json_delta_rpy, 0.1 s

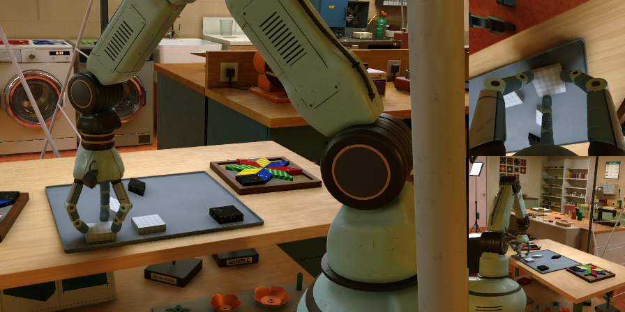R 429 -153 883, -1 0 -100, 94 -34 -1, 50, tips 0 -32 146, 29 17 147, -29 17 147. Base. Camera 82 788 1314, 10 -95 -29, -99 -11 4

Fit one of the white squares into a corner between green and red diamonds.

{"arm": {"position": {"x": 0.2, "y": -0.1, "z": 2.1}, "grip": 0.25}}
